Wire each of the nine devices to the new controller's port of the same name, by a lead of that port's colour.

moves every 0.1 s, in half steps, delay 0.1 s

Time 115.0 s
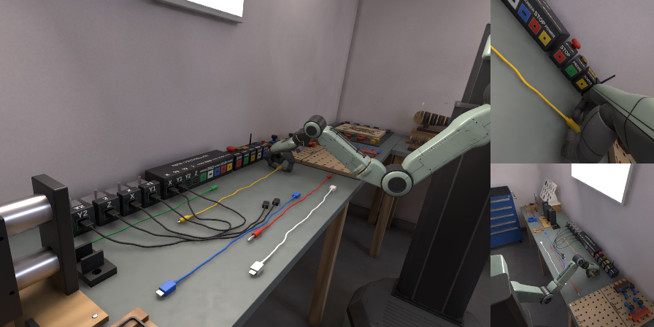C519 R545605547508597523416494554010t522536628i524577630m508552590r487549580e642586495

Rt500503501i500495501
Ri500496501
Ri500495500
Rt500502500i501495500
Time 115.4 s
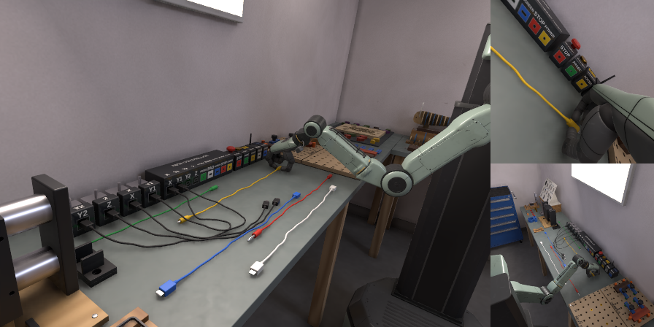C519 R545605547508597523416494554004t522539629i524572631m508552590r487549580e642586495

Rt500503500i500495500
Rt500500499i500499500
Rt501504498i501496498m500500497r500500498
R502508499t501508496i501493496m500499496r500500496
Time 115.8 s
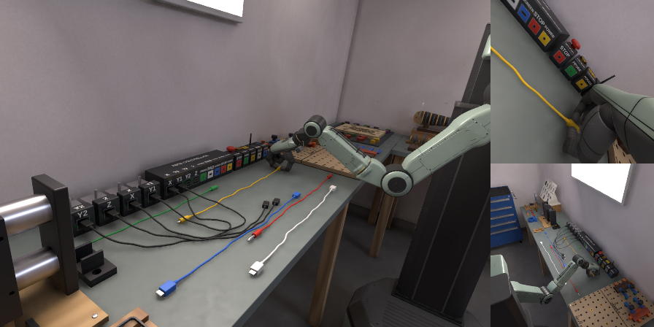C519 R545605547508597523416494554002t522540629i524569631m508552590r487549580e642586496

Rt501509496i501492496m500500496
Rt501509496i501491496m500500496r500500496
Rt501509497i502491496m500500496r500500497
Rm500500496r500500497
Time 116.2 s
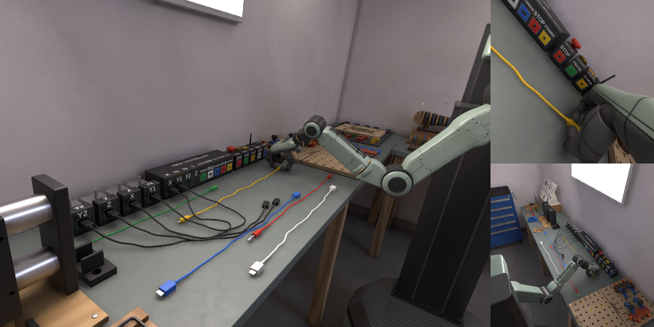C519 R545605547508597523416494554000t522541627i525568629m508552585r487549575e642586495

Rm500500496r500501497
hold
R501492497m500500496r500501497
R501470497
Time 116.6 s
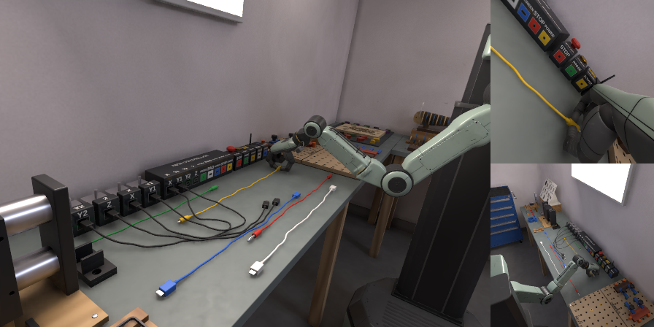C519 R545605548508597523416494554000t522542628i525569630m508552580r487549571e642586496

R510450508500498500500t501507497i501492496m500501498r500501497
R528444523498496497500t501503499i500495498m500502498
R548456541497492495500t501502499i500496498r500502498
R565472557496490493500t501504499i501495498
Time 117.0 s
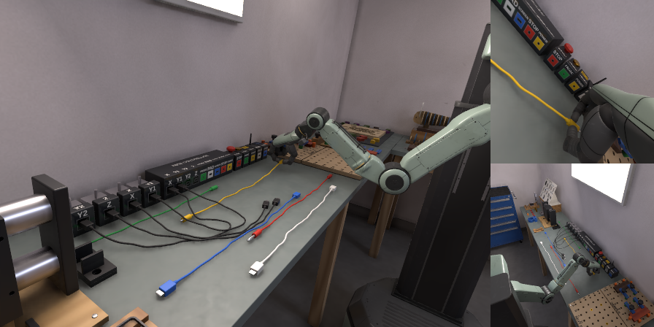C519 R548596549509597523415495553000t522542628i525569630m508553576r486551568e640585498

R577486565496486493500t501506498i501494497
R581492568498480497500t501507497i501493496
R580496566499478498500t501508497i501492496
R580500566499476498500t501509496i502491495
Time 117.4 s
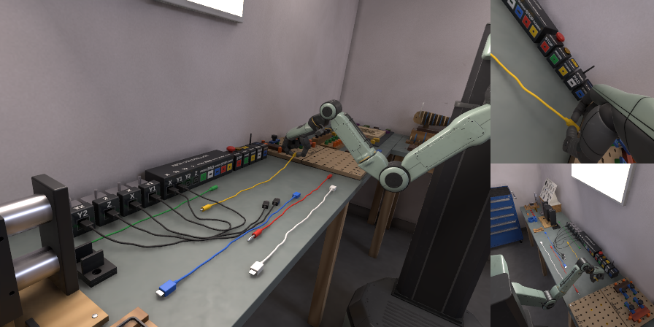C519 R564592563510597522409499542001t522541628i524568630m508554575r486552567e647587506

R580500566499476498500
R578500567500476500500t501510496i502490495
R578500567500474500500
R580500566499470498500
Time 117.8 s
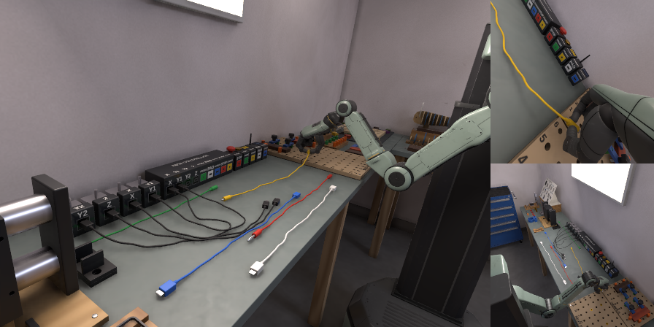C519 R582592578505597524403499524001t522542628i525568630m508554575r486552567e658589515

R557500547499466498500
R516500514500460500500
R472500477500458500500
R439500450499460498500
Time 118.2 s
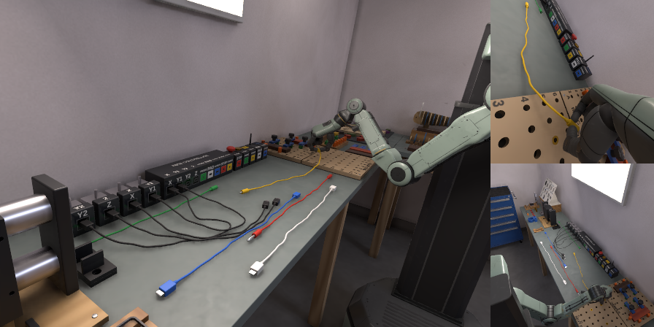C519 R593592587499597524400499497000t522542628i525568631m508554575r486552567e664587523

R424500436499462498500
R421498436500460500500
R423500435500458500500
R423500435498460501500
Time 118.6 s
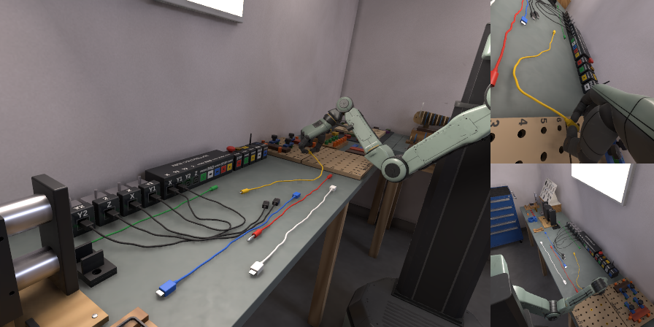C519 R577592575492597523406501467000t522542628i525568631m508554575r486552567e656583524

R423500435498460501500
R421500436501458502500
R421502436501458502500
R423506435498458501500
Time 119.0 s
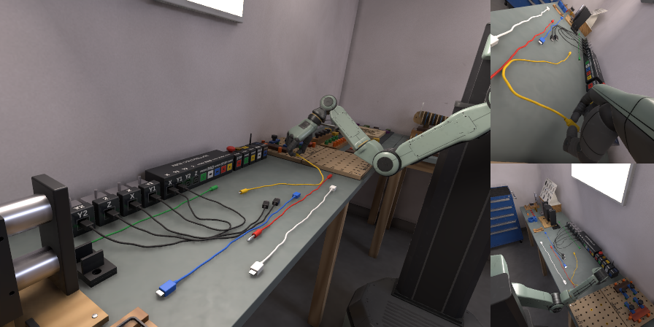C519 R560592560486597520421501438000t522542628i525568631m508554575r486552567e645577522

R427512437498456501500
R429520440498456501500
R444526454498464501500
R467532473499480503500
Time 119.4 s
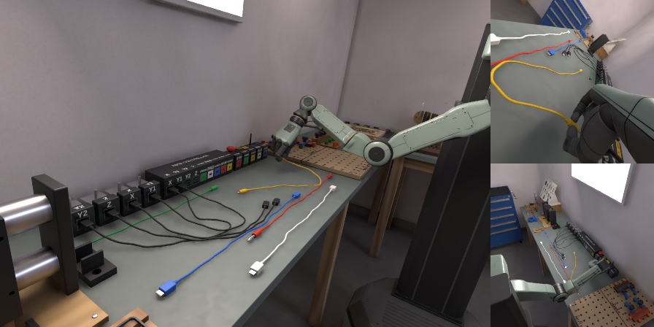C519 R542595546481597513446500416000t522542628i525568631m508554575r486552567e632567521

R486538488501492502500
R498540497
R500530500t502506498i501492496
R501516502t502503499i501495497
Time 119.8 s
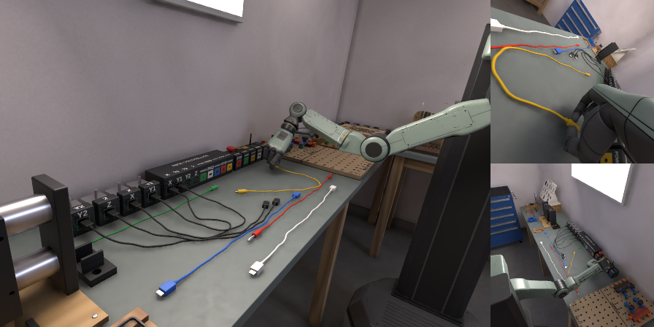C519 R538603542479597511455500411000t522542628i525568631m508554575r486552567e629564520

hold
Rt501505498i501494497
R500502500500500500500t501507498i501493497
Rt500503499i500497499
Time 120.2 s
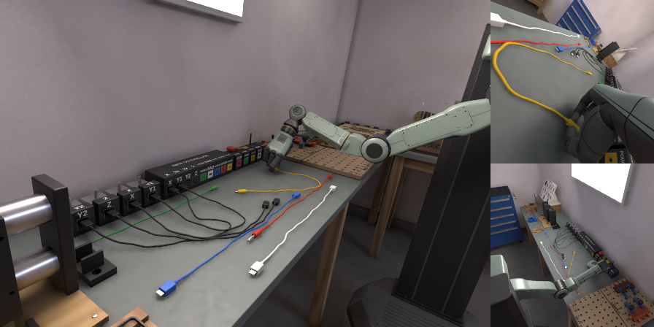C519 R538605542479597511455500411001t523541629i525568630m508554575r486552567e630565520

R500500500t501500500i501500500
R500498500t500499500i500501500
Ri500501500
R503488498t500499500i500501500
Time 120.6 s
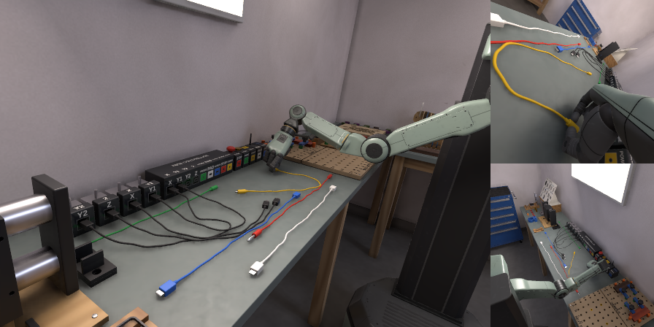C519 R537605542479597511455500411003t523539629i525569630m508554575r486552567e630565520

R509474495t500499500i500502500
R510458494t500496500i499505500m500500501r500500501
R509444495t500497500i499506500m500499506r500498505
R505444497t500499500m500499507r500496508
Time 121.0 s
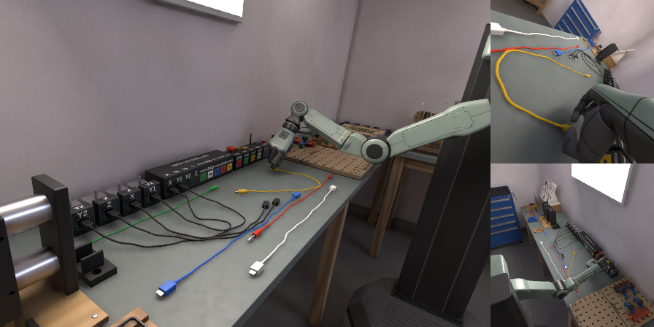C519 R539599541478597511455500411006t523538629i524572630m508554575r486552567e630565520

R503456498m500500507r500497508
R502472499m500500507r500499507
Rm500499506
Rm500499505r500500503
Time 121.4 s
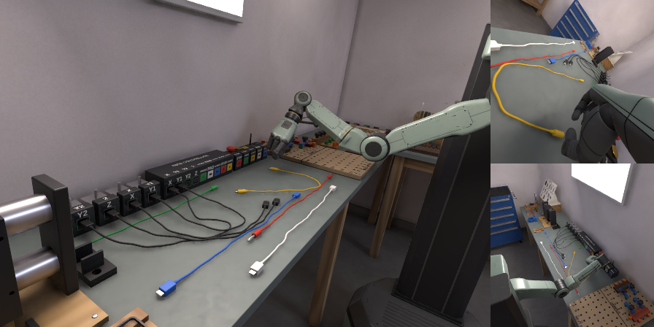C519 R540590541478597511455500411009t522537629i524576630m508553585r487548577e629563520

hold
hold
B503500500
B510500500
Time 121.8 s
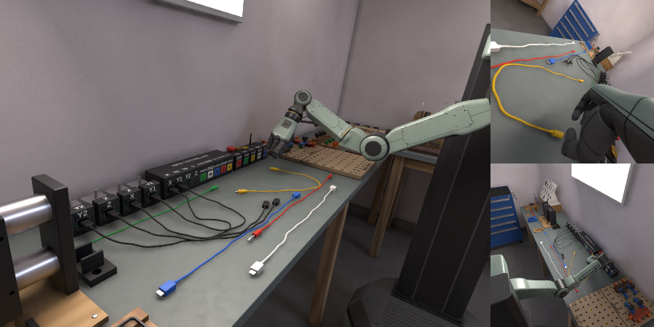C519 R540590541479597511455500411008t522537629i524576630m508552589r487548580e629563521

B521500499
B532500499
B541500498
B548500498
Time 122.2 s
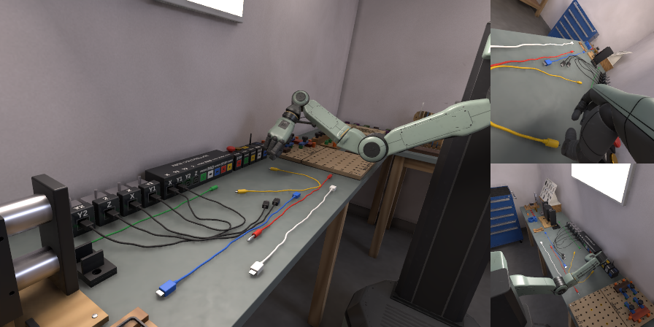C519 R535589534478597511455500411008t522537629i524576630m508552590r487548580e624563514

B553500498
B556500497
B556500497
B555500498
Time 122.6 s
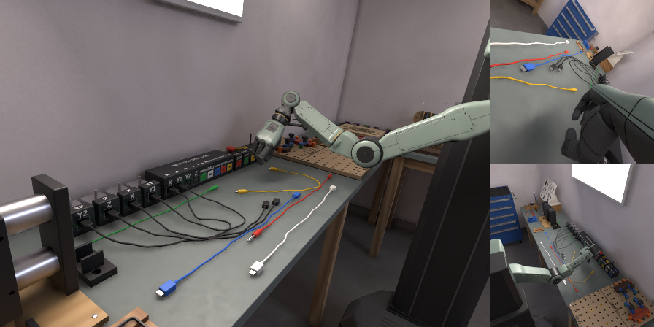C519 R522590516479597511454500411008t522537629i524576630m508552590r487548580e611563495

B552500498
B546500498
B538500498
B529500499
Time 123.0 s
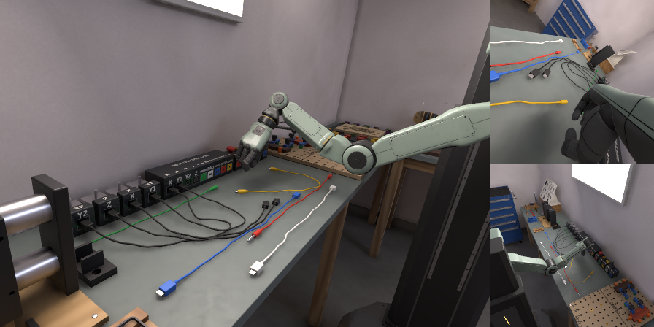C519 R509590498479597512454500411008t522537629i524576630m508552590r487548580e598563477

B519500499
hold
hold
R502498503
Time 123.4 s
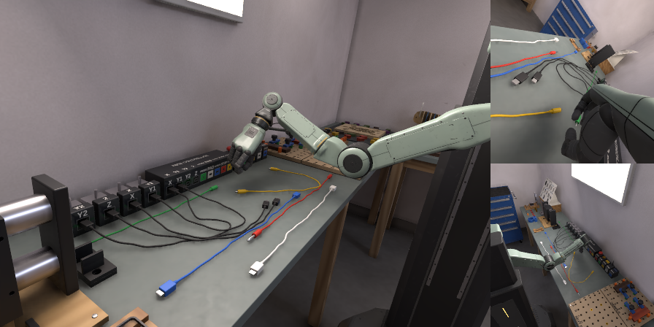C519 R504590491479597512453501412008t522537629i524576630m508552590r487548580e593563470

hold
hold
hold
hold
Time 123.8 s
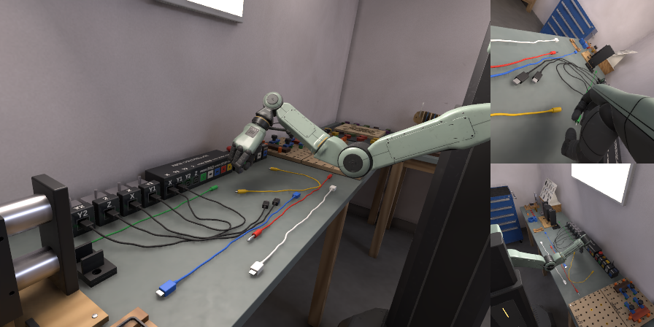C519 R504590492479597511453500412008t522537629i524576630m508552590r487548580e593563470

hold
hold
R507500508497516502500
R516502518493534504500
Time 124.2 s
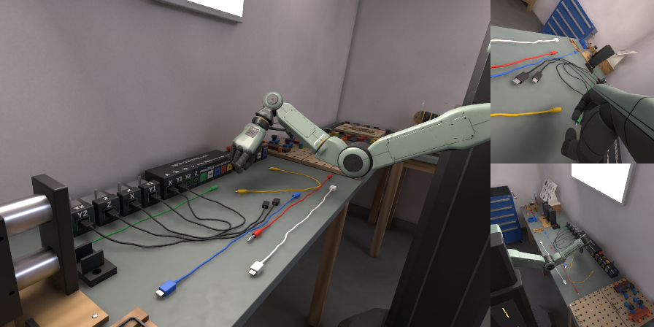C519 R504589492479597511453500412008t522537629i524576630m508552590r487548580e593563470

R524504528490550506500
R526504531486560508500
R529506532487562510500
R528506534487564510500
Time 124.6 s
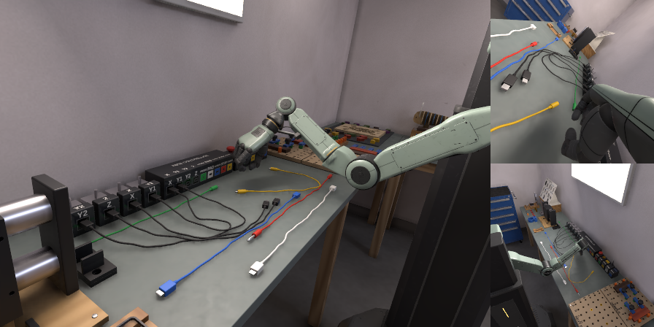C519 R509590497479597511426491434008t522537629i524576630m508552590r487548580e603573468

R527504533486564508500
R529504532488564507500
R529504532488564507500
R529504532487562510500
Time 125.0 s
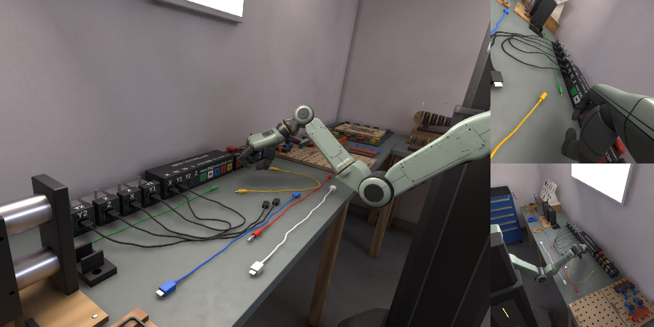C519 R515591504478597512404481479008t522537629i524576630m508552590r487548580e614584463

R526502531487564510500
R526502531488564507500
R526502531488564507500
R528502530488564507500
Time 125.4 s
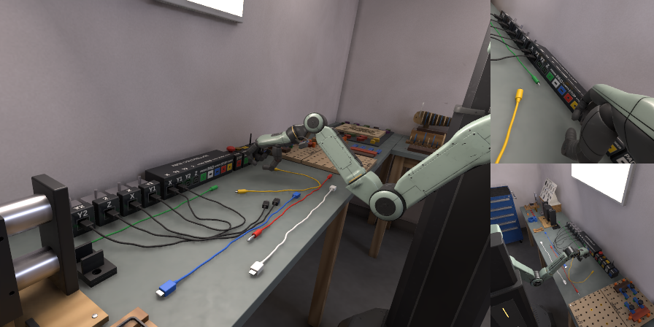C519 R521591512477597513408474528008t522537629i524576630m508552590r487548580e620591456

R527502528488564507500
R527502528488564507500
R526502531487564506500
R526502531487564506500
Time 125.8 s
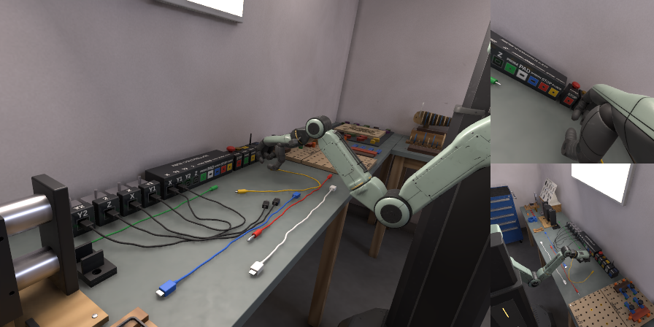C519 R528592518477596514435474571008t522537629i524576630m508552590r487548580e622593452

R526504531487564506500
R525506529487564506500
R525506529487564506500
R527510528487566506500
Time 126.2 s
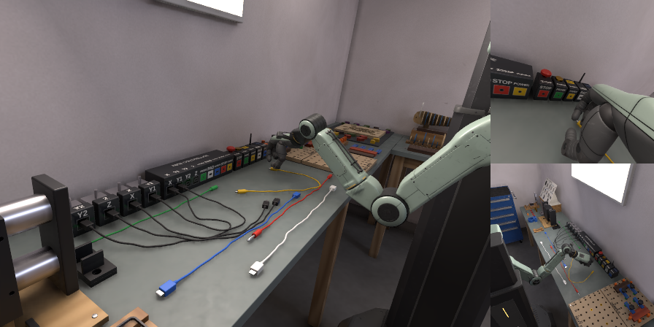C519 R534592525478596514478481596008t522537629i524576630m508552590r487548580e618591451

R525512529487566506500
R525514529487564506500
R525514529485564507500
R524514528485562507500
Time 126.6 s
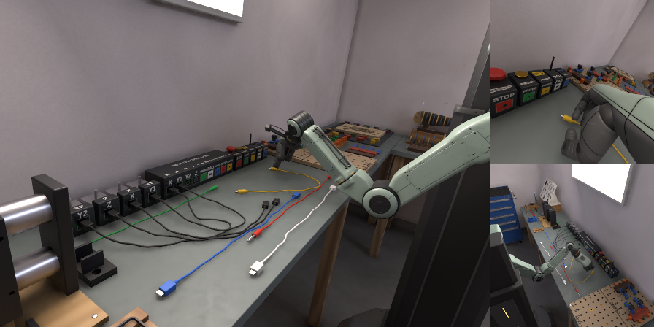C519 R540595532479597515527491596008t522537629i524576630m508552590r487548580e611586455

R519512524489550505500
R515508517492536502500
R507504508496518500500
hold
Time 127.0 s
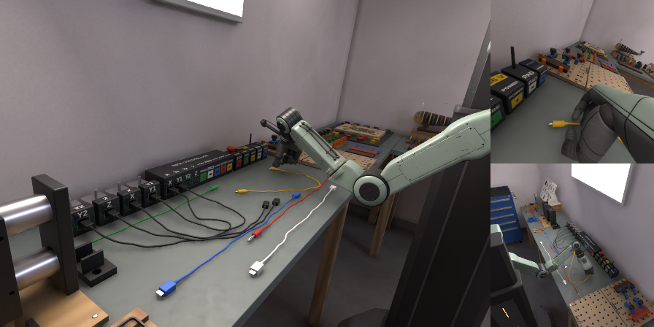C519 R544598537480597515562501578008t522537629i524576630m508552590r487548580e605580460

R500498500
R500498500500500500500
Rt500501500i500498500
R499500503499492498500t500504500i500495500
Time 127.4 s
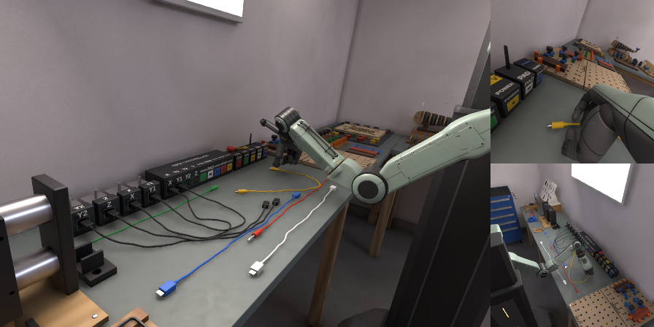C519 R544598538481597514564501577008t522537629i524576630m508552590r487548580e605579461

R499500505500484496500t500504500
R500500507499476494500
R498500508499470494500t500502500
R499500510499468494500t500502498i501495498m500500499r500500499
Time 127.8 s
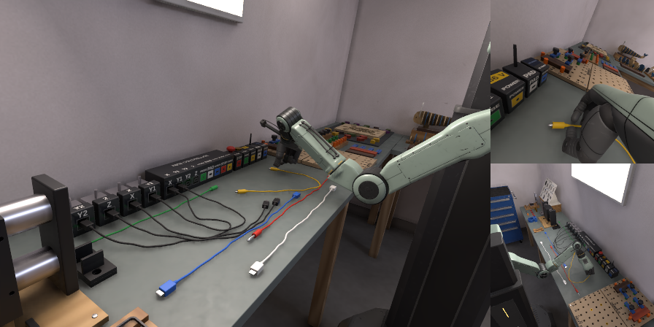C519 R544598539482598511555500584002t523540629i524571631m508552590r487548580e606580461

R499500510499466494500t500499500i500499500m499500500r500500501
R498500508500468493500t500499500r500500501
R498500508500470493500t500500501i500502501m500500501
R495504508499472494500
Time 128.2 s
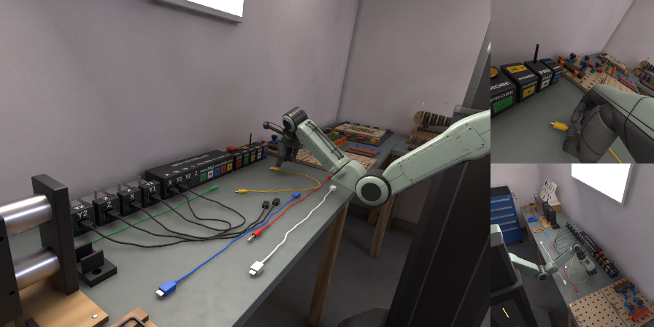C519 R544598541485599506532499595001t522541628i524570630m507552589r487548580e609582462

R494510509498478497500i500501500r500500499
R490522506499488498500
R488532503
R491532501
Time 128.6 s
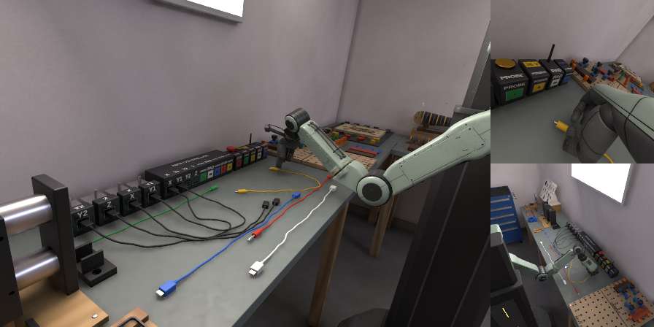C519 R543600542488599503516499599001t523541629i525571630m508552590r487548580e610582463

R497526499
R502516499
hold
Rt499500500
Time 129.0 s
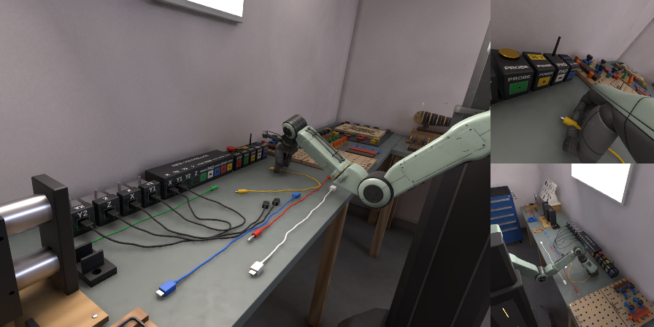C519 R541606542488599503516499599001t523542628i524571630m508552590r487548579e611583462

hold
Ri500499500
Rt500505498i500495498m500500497r500500498
Rt501509496i501492496m500499496r500500496
Rt501510496i502491496m500500496
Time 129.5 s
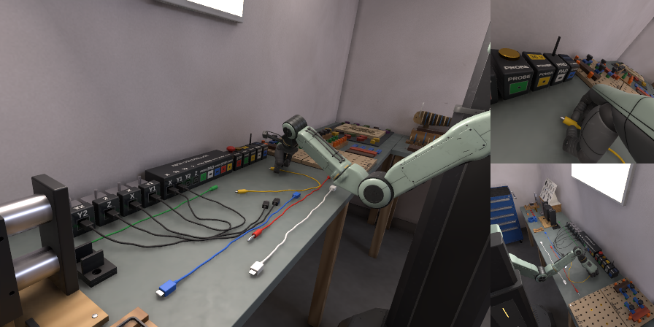C519 R541606542488599503516499599000t523542628i524571630m508552589r487548579e611583462

Rm500500496r500500496
Rm500500496r500500497
Rm500500496r500500497
Rm500500496r500501497
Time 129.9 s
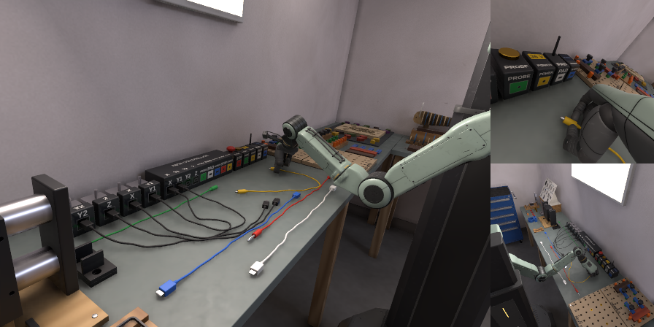C519 R541606542488599503516499599000t523543627i525570630m508552583r487548574e611583462

hold
R500500500m500500496r500501497
R500478500
R498456501500502500500m500501497r500501498
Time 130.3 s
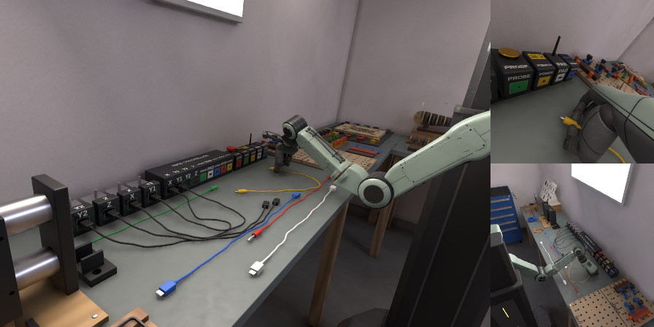C519 R541606542488599503516499599000t523543628i525570630m508552579r487549570e611583462

R490452503500510500500
R481462507500522500500m500502499r500502499
R472478512500534500500
R469492514497542499500
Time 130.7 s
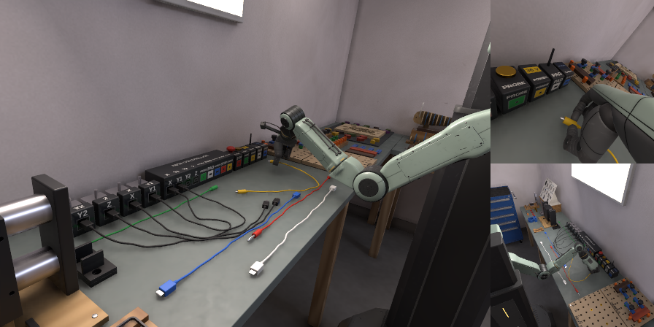C519 R539597543488599504524499597000t522543628i525570630m508554576r487551568e606578465

R471500513497542499500
R472504515500538500500
R469508519500522500500
R466512521
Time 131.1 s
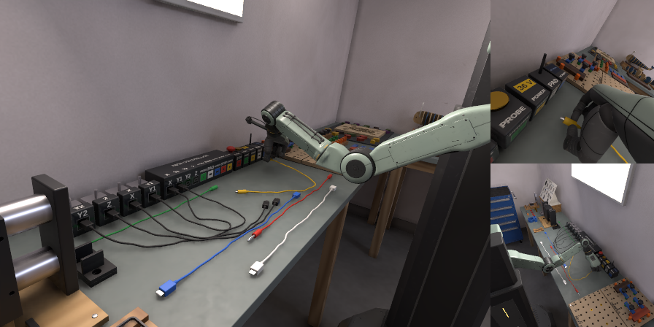C519 R533597547490599507553500585000t522543628i525570630m508554576r487552568e594565469

R468514520
R471514518
R483508510
R495502503
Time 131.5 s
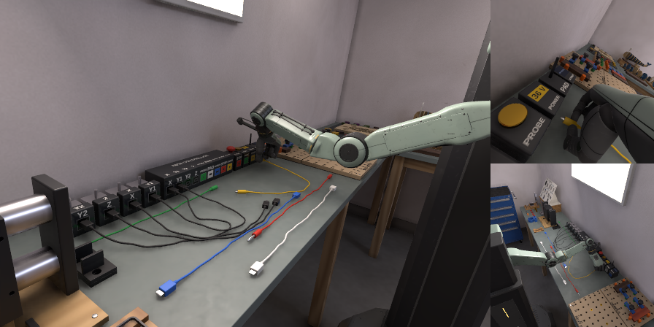C519 R526600551491599506555500583000t522543628i525570630m508554576r487552568e589555472

R500500500501500502500
hold
R500500500
R496498500500504500500
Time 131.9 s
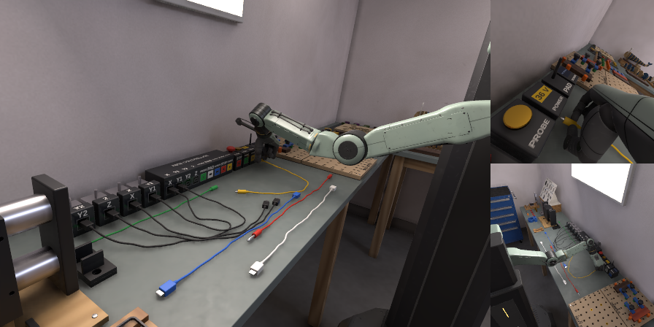C519 R525600551490599507556500583000t522543628i525570630m508554576r487552568e588554473

R491496501501510502500
R490498503
R491500505500504500500
R491498505
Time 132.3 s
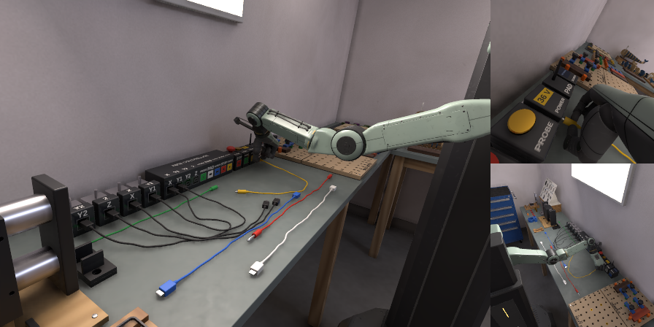C519 R523600552490599508559500581000t522543628i525570630m508554576r487552568e586550473

R490498506
Rt504508496r500500499
hold
hold
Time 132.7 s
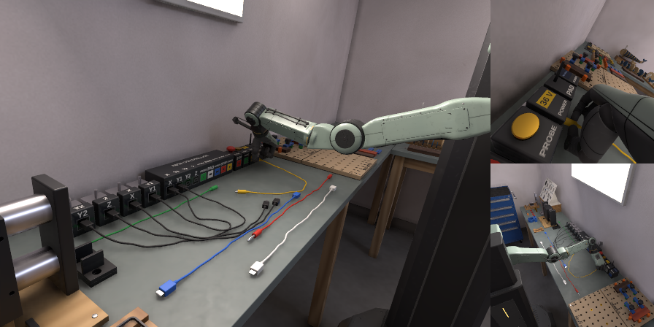C519 R522600553490599507560500580000t521544628i525570630m508554576r487552568e585546474

R489498502501500502500t504514493i502486492m500499501r500499501
R486500504503502505500t505522487i504479486
R484498505503504505500t506522487r500500501
R483498506503504505500t507522487i505478486r500501500
